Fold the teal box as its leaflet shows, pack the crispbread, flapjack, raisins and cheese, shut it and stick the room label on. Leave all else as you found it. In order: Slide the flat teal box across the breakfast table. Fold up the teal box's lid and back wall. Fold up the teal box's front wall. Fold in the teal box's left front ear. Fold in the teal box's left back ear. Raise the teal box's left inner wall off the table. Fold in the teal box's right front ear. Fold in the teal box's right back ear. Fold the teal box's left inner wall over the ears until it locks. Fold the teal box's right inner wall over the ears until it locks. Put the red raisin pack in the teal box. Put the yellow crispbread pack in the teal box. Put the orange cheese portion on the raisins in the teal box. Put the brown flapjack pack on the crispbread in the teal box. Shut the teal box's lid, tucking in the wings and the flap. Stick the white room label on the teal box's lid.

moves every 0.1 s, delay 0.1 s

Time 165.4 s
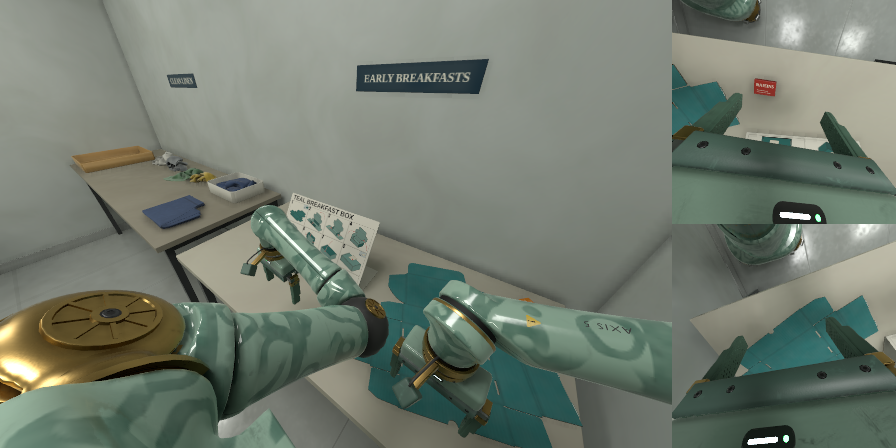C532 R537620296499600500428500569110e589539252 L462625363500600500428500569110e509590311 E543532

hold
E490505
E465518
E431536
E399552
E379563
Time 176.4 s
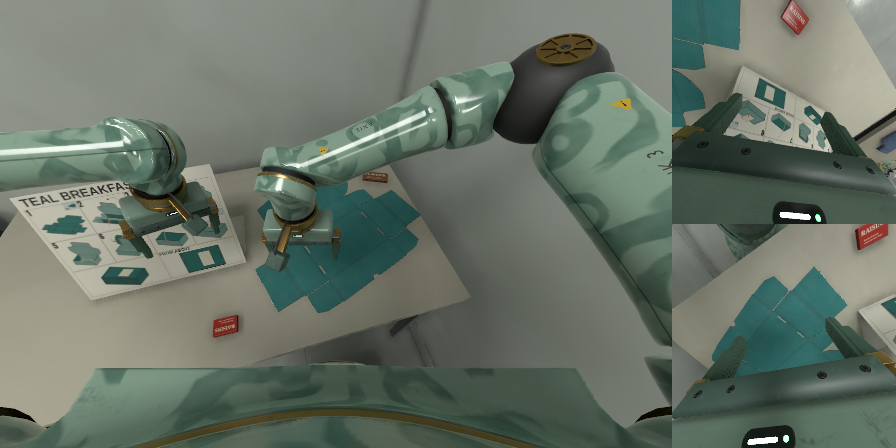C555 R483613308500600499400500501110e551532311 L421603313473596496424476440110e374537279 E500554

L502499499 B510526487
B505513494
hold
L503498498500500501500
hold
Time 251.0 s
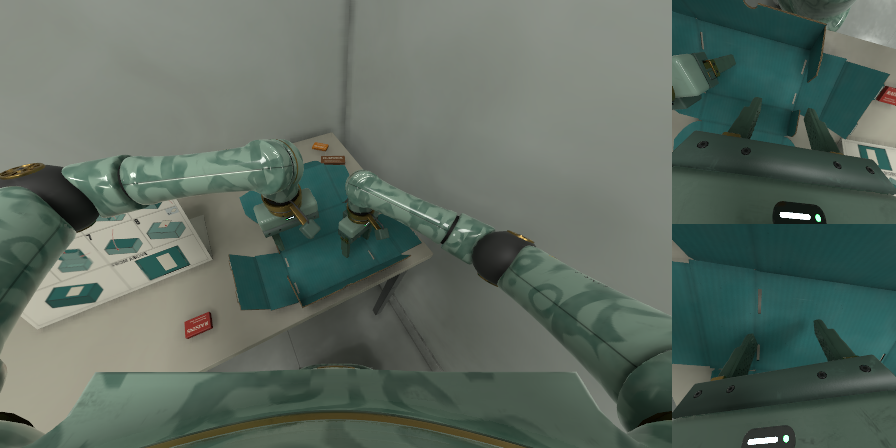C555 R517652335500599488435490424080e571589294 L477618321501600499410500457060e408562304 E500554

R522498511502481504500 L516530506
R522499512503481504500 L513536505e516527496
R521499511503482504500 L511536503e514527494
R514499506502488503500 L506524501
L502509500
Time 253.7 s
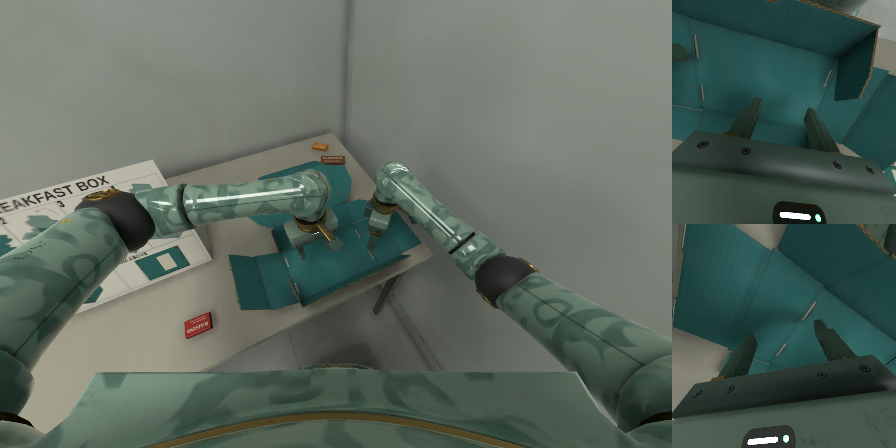C555 R528651341494599490466489407083e571597287 L485635324500600499410499457060e416573302 E500554

R517497509504486503500 L501540500501500500500
R523497511504482504500 L501544499
R523499510503481505500 L501536499
R523499508503481505500 L500530499
R523499507503480504500 L500526500
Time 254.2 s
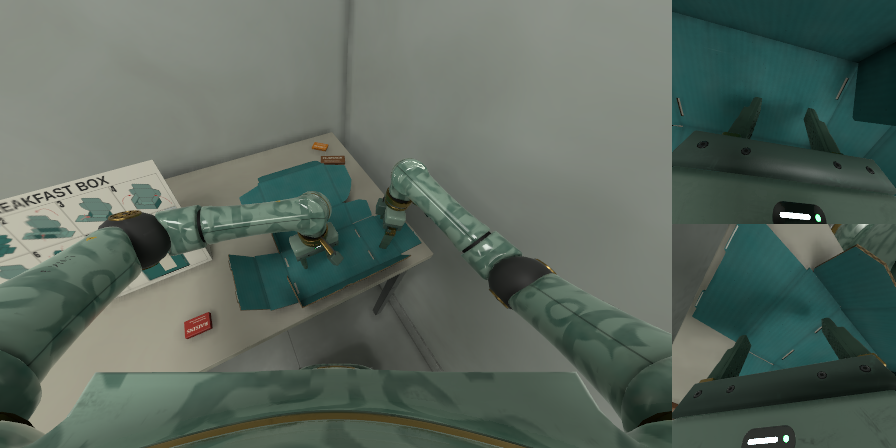C555 R538650346489599493493493401100e579596286 L485653324499600500410499457060e420583298 E500554

R523500502502480504500 L500515500
R522500496502481504500 L499509499
R522501482502481504500
R519501468502481504500
R510501463502484503500
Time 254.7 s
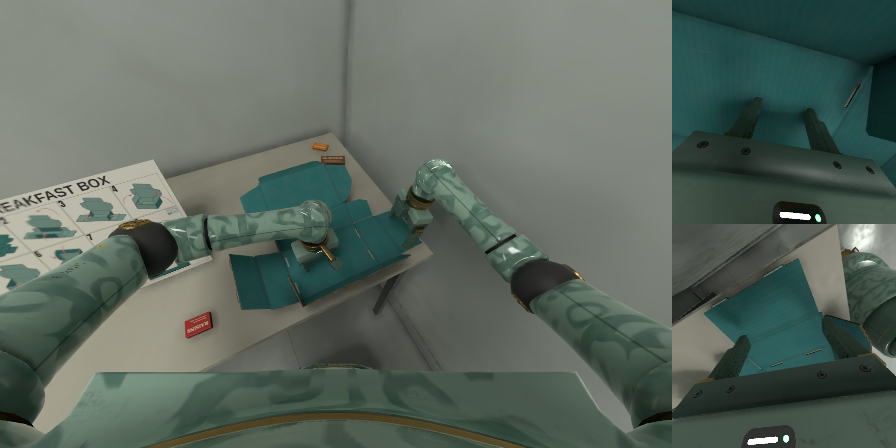C555 R548650344484598493525497403100e586596283 L485656324500600501410500457059e420585297 E500554

R496501467501487502500
R478502482500493501500
R467503499e479507506
R465502518
R468502531
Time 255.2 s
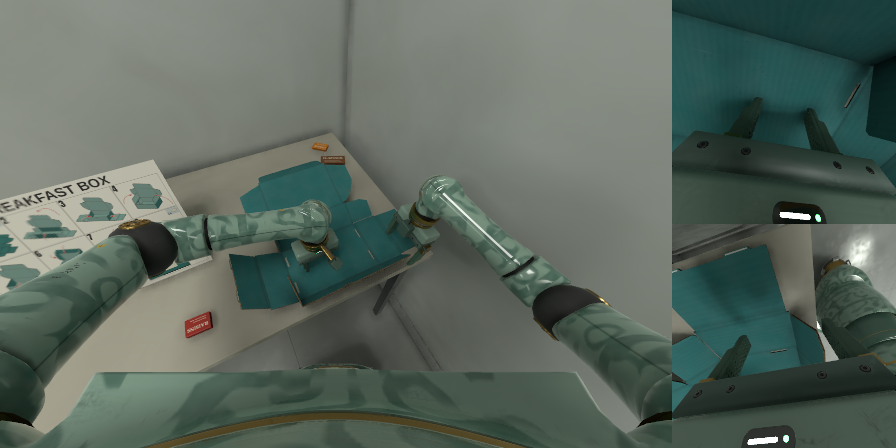C555 R541651333482598492542500409100e587600278 L485656325500600501410500457059e420585298 E500554

R466502532
R462502523
R458504506
R459508491
R466510480501500501500
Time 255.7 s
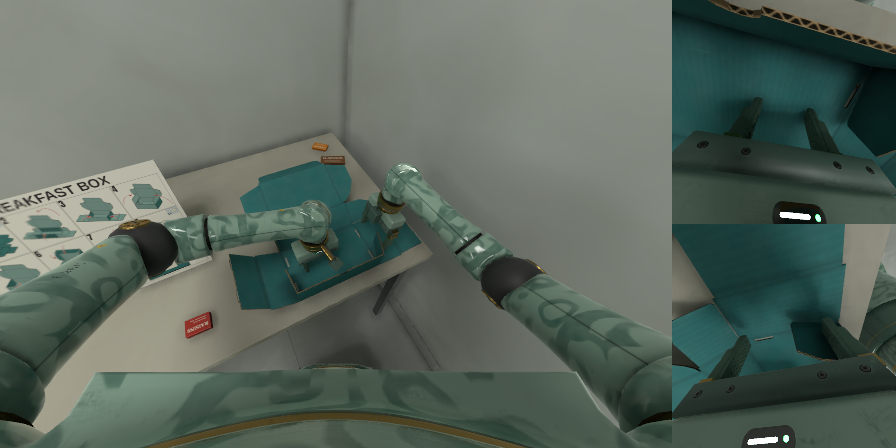C555 R523653342482598491543499409100e570598287 L485656325500600501410500457059e420585298 E500554

R474508476
R481506474
R486505477
R492504485
R499501498
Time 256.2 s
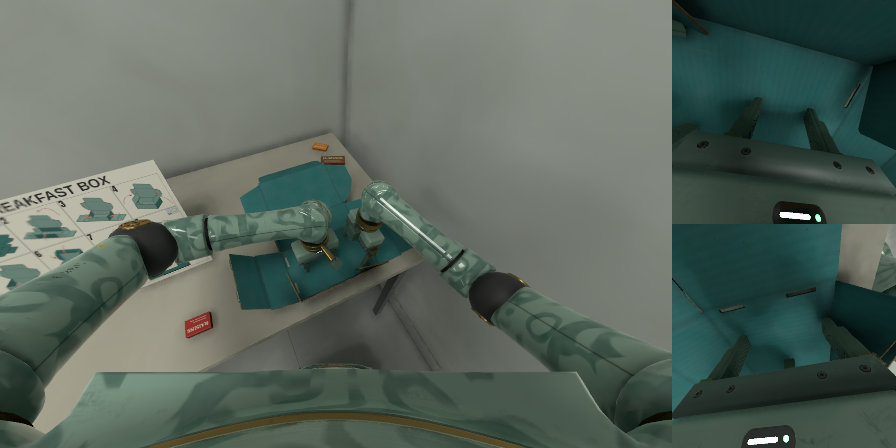C555 R512656331482598493543501410099e569603281 L485656325500600501410500457059e420585298 E500554

R509498514
R521494531
R533490537
R538490534500501500510
R542491530502501500500
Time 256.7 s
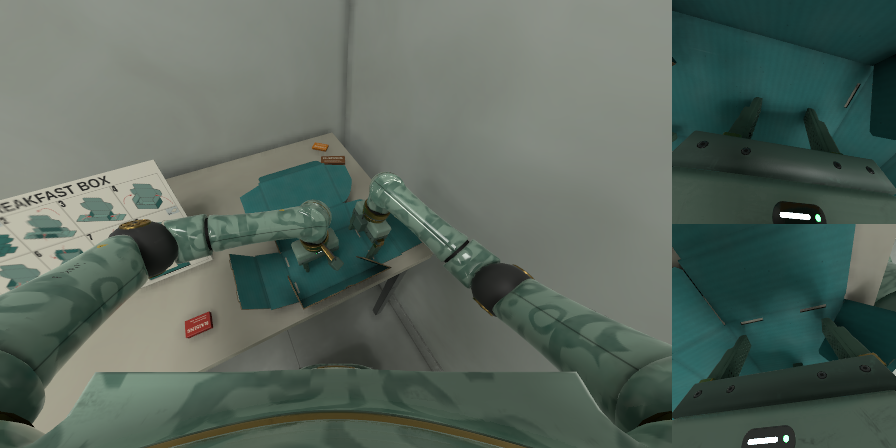C555 R522654342481598491543500409100e572597287 L485656325500600501410500457059e420585297 E500554

R543494529504500501500
R539497531505500502500
R531500536506501503500
R510502542507501503500
R491505544508501503500
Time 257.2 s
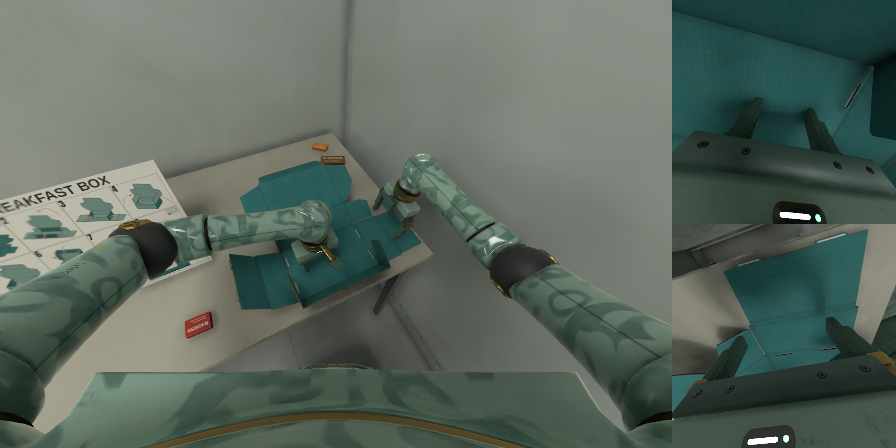C555 R540652358477597498541508409110e574591293 L485656325500600501410500457059e420585298 E500554

R476505538507501503500
R470505527506501502500
R466503507
R467500489
R483496477
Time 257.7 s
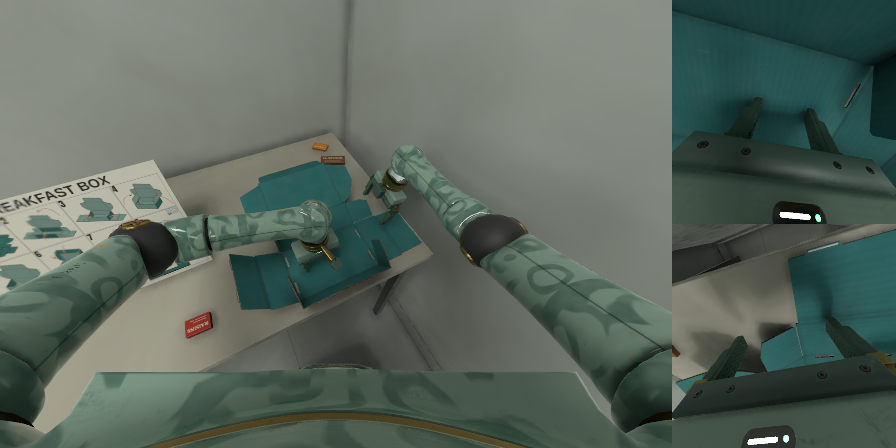C555 R527654370474596507540517410110e562587298 L485656325500600501410500457059e420585297 E500554

R503493472
R514495466496500499500
R515502457491499496480
R496499511502500501500 L501500502
R489504525
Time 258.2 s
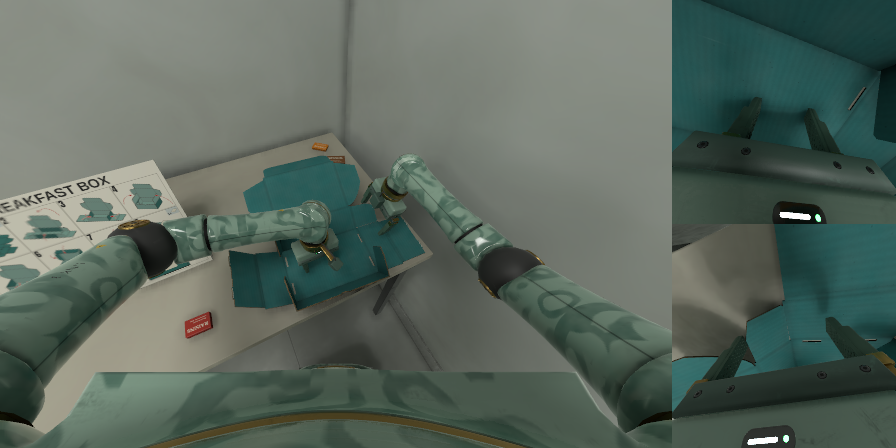C555 R529650357476597506539515409110e573595289 L485656324500600500409500458060e420585297 E500554

hold
L501500501
hold
hold
L499502499
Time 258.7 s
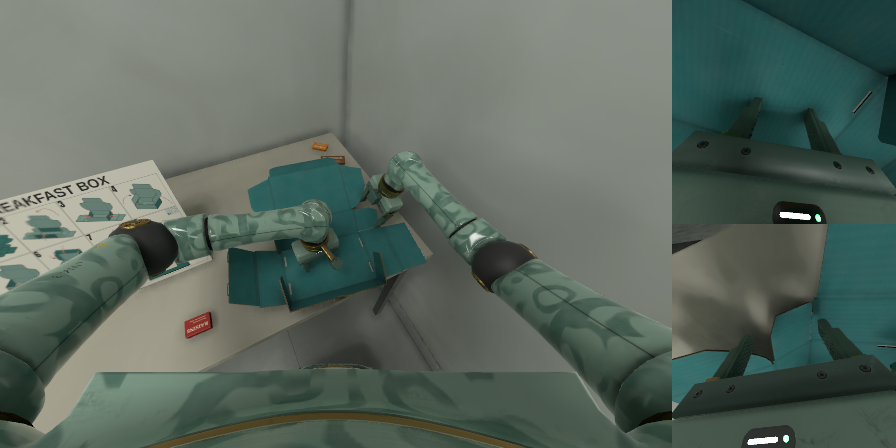C555 R526651363474596509539519410090e569593292 L485656324500600500410500457060e420584297 E500555

L499505499
L499508499
L499509499
L499510499
hold
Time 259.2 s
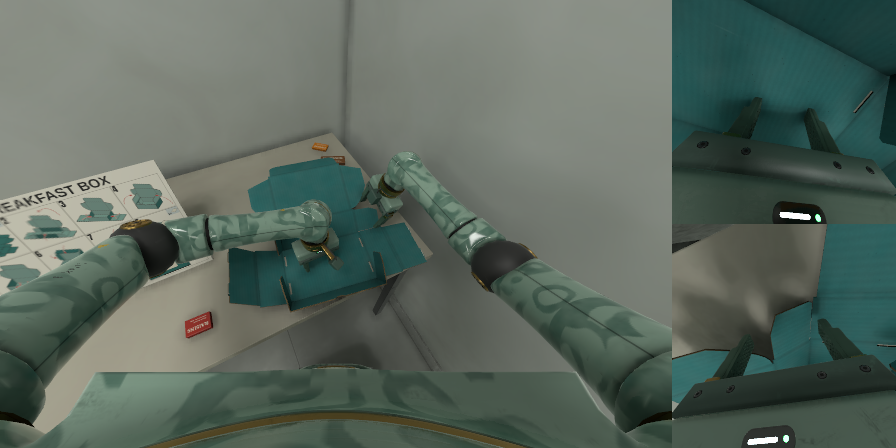C555 R526651363474596509539520410090e569593292 L486656325500600501410500457060e420585298 E500554

hold
R502503497494503498520
R504506494488506496500 L499511499
R504507494485508495500
R505507493486508495500
R505508490490506496500
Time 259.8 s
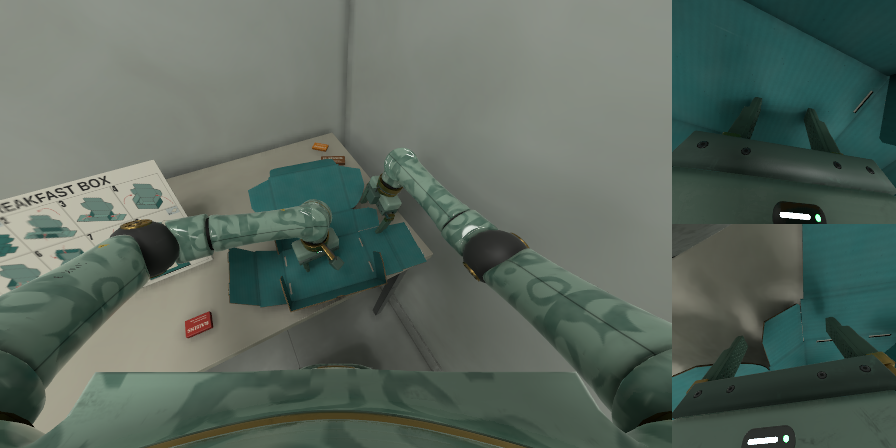C555 R528653361479598496532503405110e565589296 L486656325500600501410500457060e421585298 E500554

R506507488494503498500
R505499488497501499500
R504490489
R503484489
R505484488
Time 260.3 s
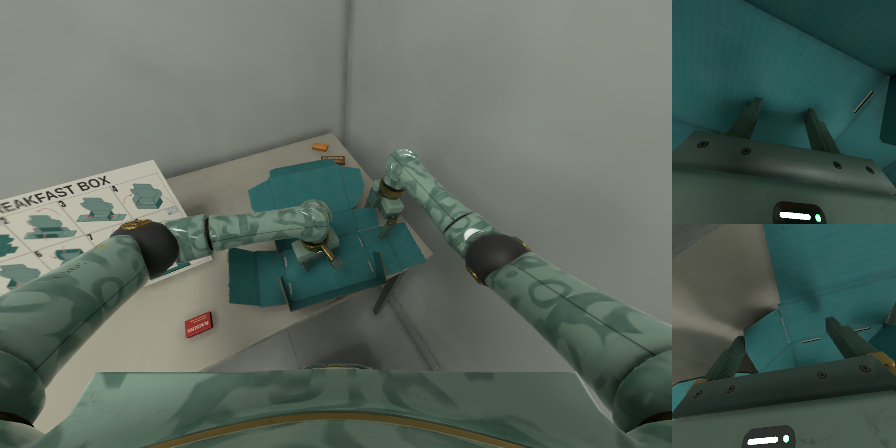C555 R530651354482598490528495404110e566591295 L486656325500600501410500457060e421585298 E500554

R507490483503500501500
R508498476506501502500
R507507469506501502500
R503513465505500502470
R492512465501500501500
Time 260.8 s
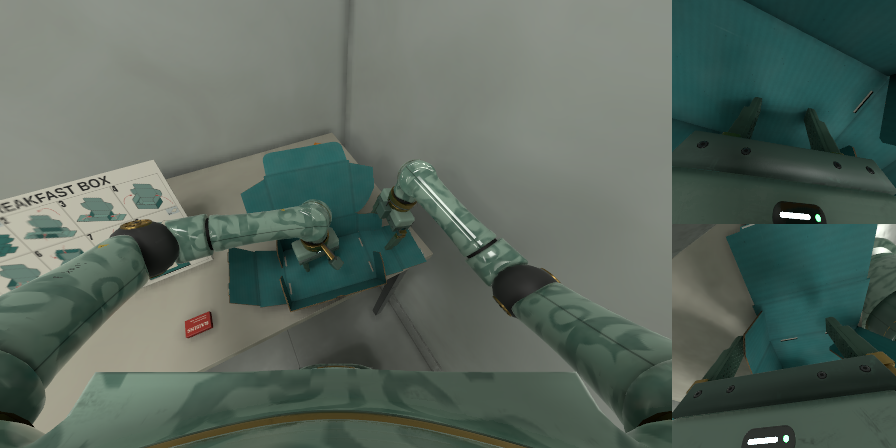C555 R533650341479598499526505404110e581601280 L486656325500600501410500457060e420585298 E500554

R479510468497499500490
R468509478496499500500
R463511486496499500500
R464510493497499500505
R469509499
